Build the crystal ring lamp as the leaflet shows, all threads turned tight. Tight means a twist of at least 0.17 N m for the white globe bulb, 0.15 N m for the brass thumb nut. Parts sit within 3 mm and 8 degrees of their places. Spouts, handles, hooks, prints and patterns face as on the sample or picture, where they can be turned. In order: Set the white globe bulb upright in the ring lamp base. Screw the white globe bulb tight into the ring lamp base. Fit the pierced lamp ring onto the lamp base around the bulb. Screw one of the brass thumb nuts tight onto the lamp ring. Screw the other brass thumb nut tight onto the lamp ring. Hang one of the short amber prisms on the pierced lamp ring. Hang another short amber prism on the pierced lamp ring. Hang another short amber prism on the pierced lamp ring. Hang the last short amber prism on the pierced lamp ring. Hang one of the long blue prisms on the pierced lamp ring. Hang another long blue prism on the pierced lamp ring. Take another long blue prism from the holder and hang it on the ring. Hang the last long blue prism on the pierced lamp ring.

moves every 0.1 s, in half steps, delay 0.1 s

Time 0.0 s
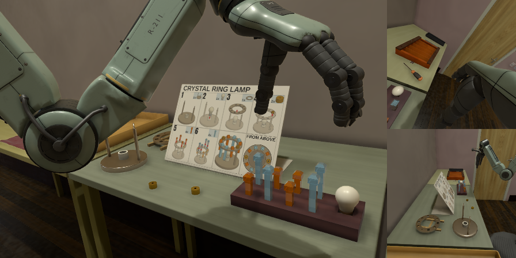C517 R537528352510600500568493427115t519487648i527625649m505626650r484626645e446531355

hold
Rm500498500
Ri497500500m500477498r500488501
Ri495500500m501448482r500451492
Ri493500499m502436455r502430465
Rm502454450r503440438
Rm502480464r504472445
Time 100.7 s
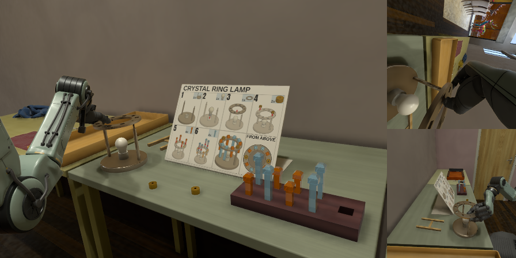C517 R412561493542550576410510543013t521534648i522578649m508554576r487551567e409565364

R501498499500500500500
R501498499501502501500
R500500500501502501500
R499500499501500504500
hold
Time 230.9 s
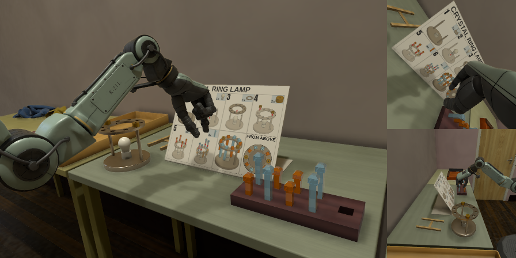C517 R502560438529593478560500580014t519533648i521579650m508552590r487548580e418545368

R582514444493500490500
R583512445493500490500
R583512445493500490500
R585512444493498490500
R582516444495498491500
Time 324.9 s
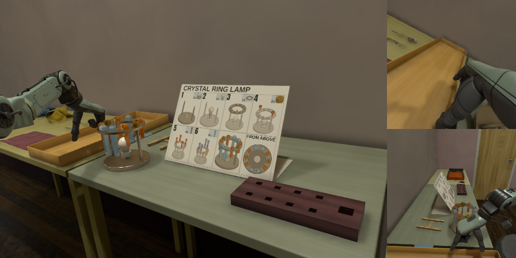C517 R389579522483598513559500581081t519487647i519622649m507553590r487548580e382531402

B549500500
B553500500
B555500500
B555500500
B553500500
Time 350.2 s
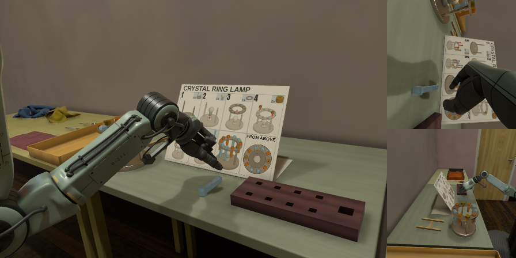C517 R507581429565575511484499599019t519529649i520582650m508553590r487548580e410565351

R485500479502466493500t501504499i501493499m500500499r500500499
R483500480502466493500t500501500i500499500m499500500r500501500
R485500479501466496500t500501500m499500500
R485500479501464496500m500500501r500500501
R486502480501466496500
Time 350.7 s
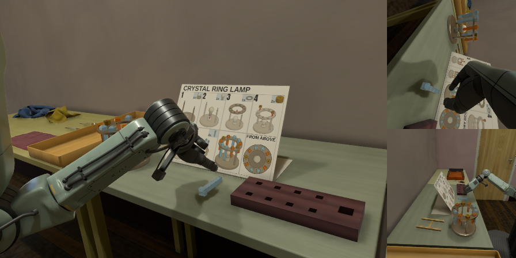C517 R501580424562569537449500586013t519533649i520578650m507553589r487549579e408565354

R486504480503466497500
R486508480504466496500
R489526483503470497500
R492542486501474499500
R494546491
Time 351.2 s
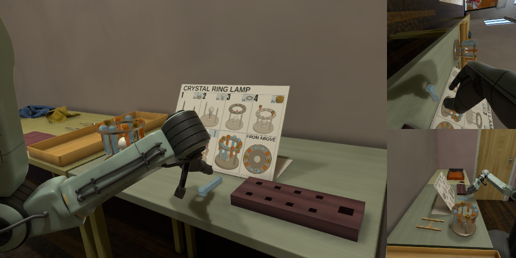C517 R497582419550565558424500565014t519533649i520579650m508552590r487548580e412566357

R499542496499496499500
R499524499
R500506500499500501500
hold
hold
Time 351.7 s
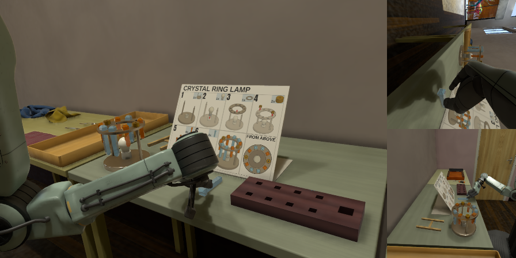C517 R496590418546564561420500560014t519533649i520579650m508552590r487548580e412566358

hold
hold
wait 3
R500510500
R500518500
R500522500
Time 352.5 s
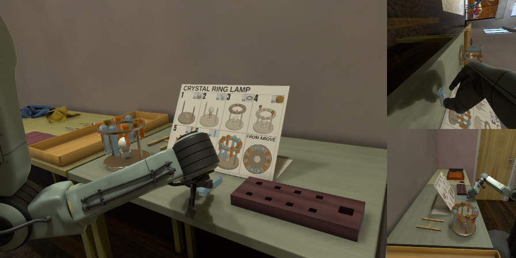C517 R496590418546564561420500560014t519533649i520579650m508552590r487548580e413566358

R499522499t500502500i500498500
R499518499t500506500i501494500
R500514500
Rt500502500i500498500
Rt500505499i500495499m500500499r500500499
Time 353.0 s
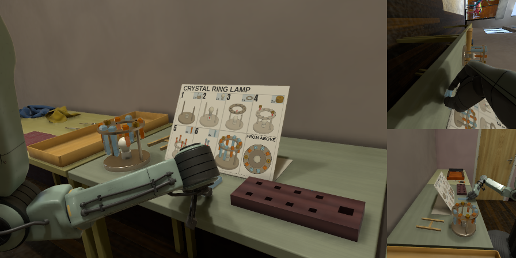C517 R496596418546564561420500560007t519537649i521575650m508552590r487548580e412566357

Rt501510497i501490497m500499496r500500496
Rt501508498i502491498
Ri501493498m500500496r500500496
Rm500500496r500500497
Rt501506499m500500496r500500497
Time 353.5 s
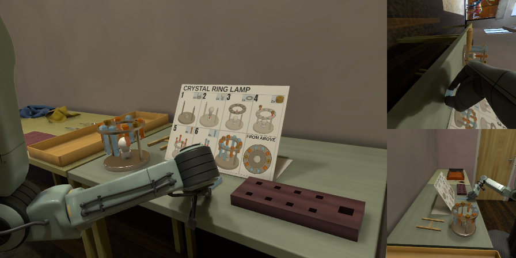C517 R496596418546564561420500560005t519539648i521573650m508552585r487548575e412566357

Rm500500496r500500497
R500498500t501505499i501494499m500500496r500501497
R500482500i501495499m500501497
R499462501t500505499r500502499
R499444504t500504499i500496499m500500501r500501500
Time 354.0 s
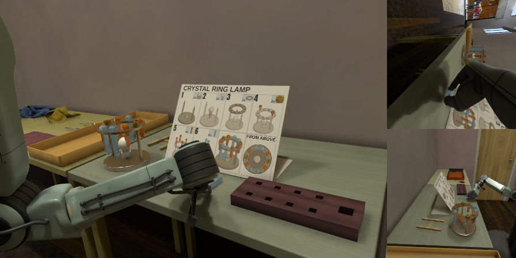C517 R496595418546564561420500560005t520538649i521573650m508552580r487549571e412566357

R497436508497502503500r500500501
R492436524493510507500m500500502
R487442538488518511500t500504499r500499502
R482454548486524514500t500503499i501497499m500500502
R481464555486526514500t500502499m500500502r500500502
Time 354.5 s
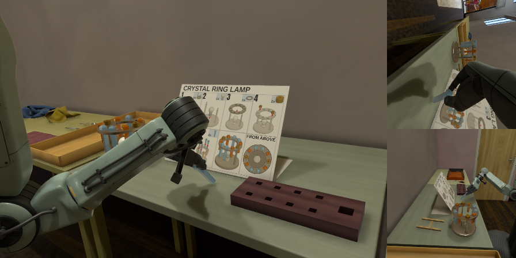C517 R494579423547570553425500566006t520538649i521573651m508553581r487550572e415566357

R481468558486526517500i500498499m500500503r500500502
R481470555487526518500t500505499i500496499
R482470556488526520500t501509498i501493498m499500500r500500499
R482472556490526521500t501513496i502488496m500500497r500501497
R483472555490526521500t501514496i502485495m500500496
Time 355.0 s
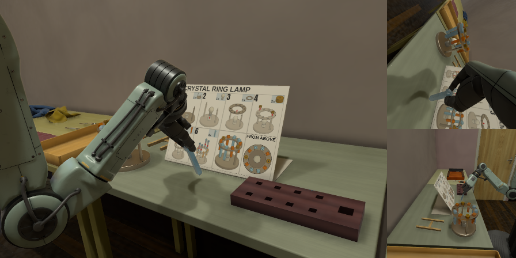C517 R488570439544585527447501585005t520539649i521573650m508553584r487549574e423566359

R483470555490526521500i502487496m500500496r500501497
R483470555493526521500t501514496i502486496m500500496r500501497
R482472553494526523500r500501497
R481472552494528523500m500501497r500501497
R481470552495528524500t501512497i502488496
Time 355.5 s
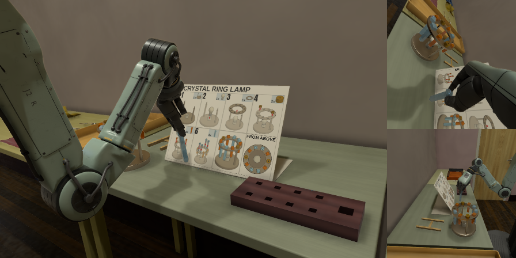C517 R483563452532594510468500595005t519539648i521572650m508553578r487551569e436565372

R482470551495526524500t501511497i502490497m500501498
R482470548497526523500t501509497i501491497
R478470546498526524500t501508498i501492498
R477470545501526524500i501493498
R477470542501526524500t501509498i501491498
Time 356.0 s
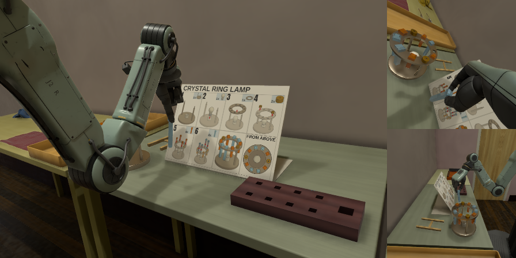C517 R477555466511599500494501600006t519538648i521572650m508554576r487552567e444560388

R475470541502526523500i501491497
R474470539504528524500
R470468538504528524500t501507499i501493498
R470468535505526523500i501494498m500500501
R468468533508526523500t501508498i501493498
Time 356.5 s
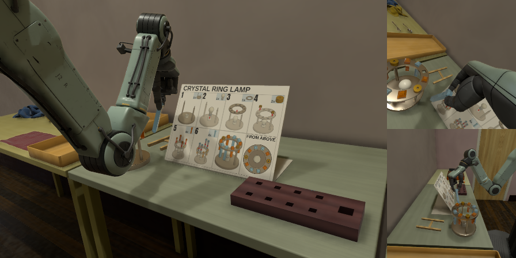C517 R469547477488599502520501598006t519538649i521572650m508554576r487552567e446556398

R467468532508526523500t501507498i501494498
R465468530510526521500t501505499i501495499m500500501r500499501
R464468529512528521500i501496499m500499502r500499502
R463468528512528521500t501506498i501494498
R463468528512526521500t501505498r500500502
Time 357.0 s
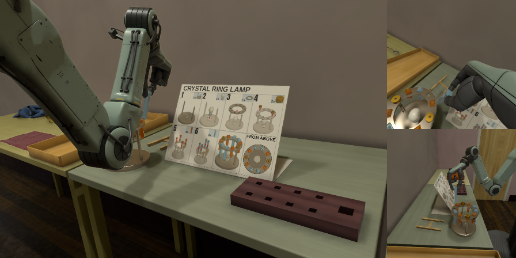C517 R457537488468593518547500588006t519538649i521573650m508553578r487551569e444554402

R463468528514526520500i500495499m500500502
R463470528515526519500t501507498i501493498
R461476526515526519500t502512497i502488497m500500501
R466502522512522516500t502515496i503485495m500501498r500500499
R473530518511518512500i502485495m500501497r500500498
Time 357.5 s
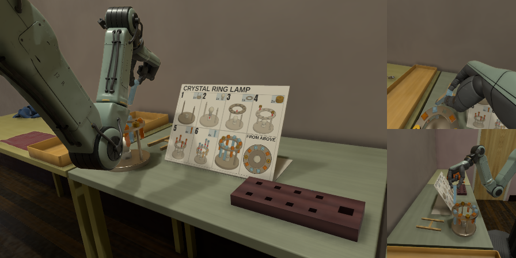C517 R447529496459583537566500575005t519539648i521573650m508553580r487551570e438555403

R484544510507510507500r500501498
R496540501t502513496i502487496m500500498
R501522499i502488496
Rt502512497r500500499
Ri501489496
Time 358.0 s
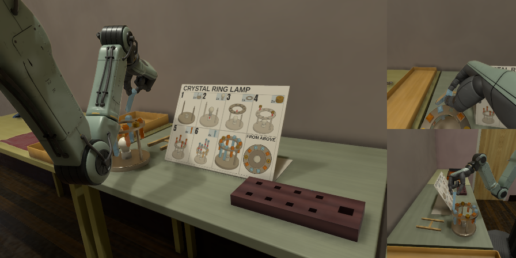C517 R443537498457579544572500569005t520539648i522572650m508554576r487552568e433559395

R500500500
Rt502511497
Rt502513496i502487496
Rt502514496i502486496
Rt502515496
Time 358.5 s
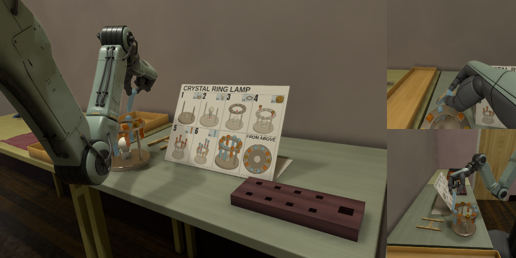C517 R443537498457579544572500569005t520539648i521573650m508554576r487552567e433559395

hold
R500492500t501513496e499492499
R500478500t501511497i502488496e499478499
R501462499t502509497i502490497e500464500
R501452499t502508498e501458504
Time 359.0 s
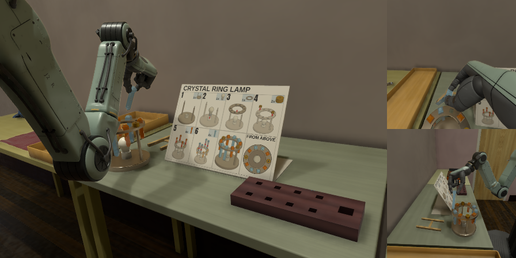C517 R443534498457579544572500569005t519539648i521573650m508554576r487552567e433557395

R500446500i501491498e503456509
R500454500t501509498e500458503
R500460500t501510497i501490497e499460499
R500460500e499460499
R500456500t501507498i501493498e500460500
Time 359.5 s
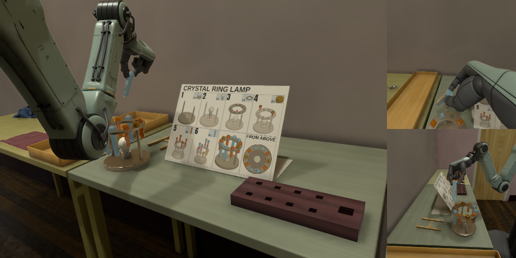C517 R444521498457579544572500569005t520539648i521573650m508554576r487552567e433545396

R500458500t501506498i501494498r500500501e500460500
R500464500t501507498m500500501e499462496
R500476500t501508498i501493498e496466487
R500488500t502512497i502489497
Rt502515496i502486495
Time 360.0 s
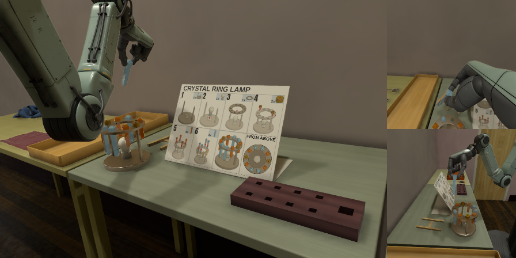C517 R443512499457579544572500569006t519539648i521573650m508554576r487552568e433534395

Ri502485495r500500499
R500498500t502513496m500500499
Ri502487496
R499500499
R499506499496502496500
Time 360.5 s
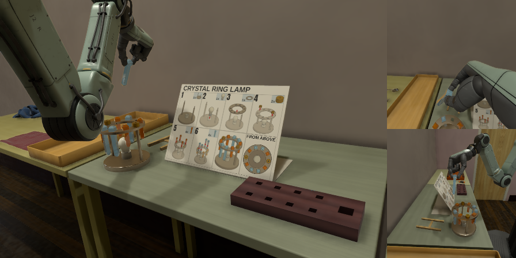C517 R443512498457579544572500569005t520539648i521572650m508554576r487552567e433534395

R499516501490502490500
R497528503485502484500
R496536504481502480500
R494540506478502477500
R494542506476504476500
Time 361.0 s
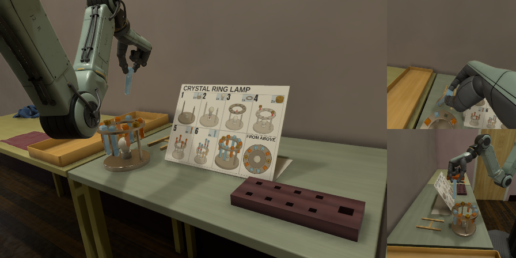C517 R443520499470589534573499568005t520539648i521573650m508554576r487552567e431533397

R496542504475504477500
R494542506475502477500
R494542506478502477500
R496540504479502478500
R496532501485502484500t501511497i502488496
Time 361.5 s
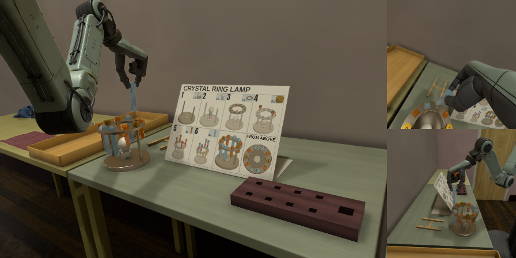C517 R443532499491599513575498566005t520539648i521573650m508554576r487552567e425531402

R497522500490502490500t501512497i502487496
R500512500t501510498i502489497
Rt501506498i501493498
Rt501505499i501495499m500500501r500500501
Rm500500502r500499502
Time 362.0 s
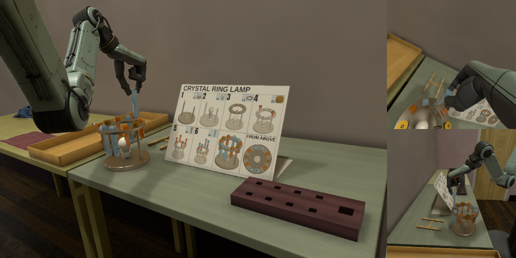C517 R443537499498600506575498566006t520538649i521573650m508554576r487552567e423531403

Rt501505499i500496499m500499503r500499503
Rm500499503
Rt501504499m500500503r500499502
Rr500499502
R499500499m500500502
R499506499501498499500t500504499
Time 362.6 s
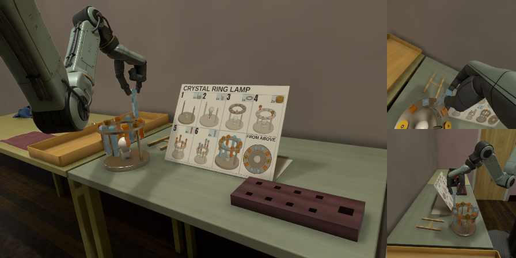C517 R443537499498600506575498566006t520538649i521573650m508553580r487550571e423531403

R499510499503496497500m500500502r500500501
R500512500
R500510500
R501512499
R500514500t501505499i501495499m500500499
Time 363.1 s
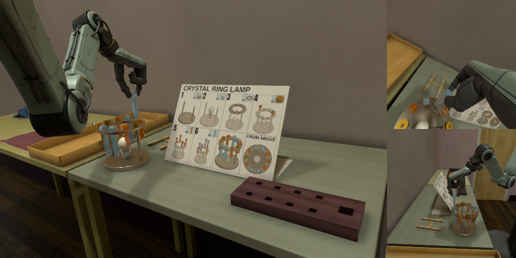C517 R442539499499600507574496567006t520538649i521573650m508553582r487550573e423532400

R500510500t501506498i501494498m500500498r500500499
Rt501507498i501493498m500500497r500501498
Rt501508498i501492498m500500497r500501497
Rt501511497i502490497m500500497
Rt501514497i502486496r500501498
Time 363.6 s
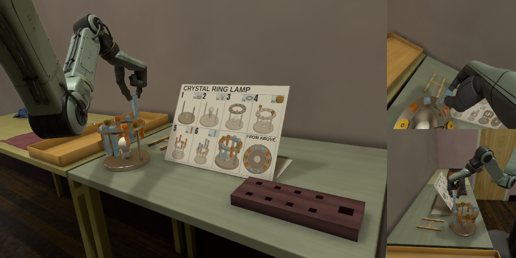C517 R442541499499600507574496567006t520538648i521573650m509553580r487550571e423532399

Rt501513497i502487496m500501498r500501498
R500502500t501512497i501488496
R500514500t501509497i501491497
R501528499t501507498i501493498
R501540499t501505499i501495499
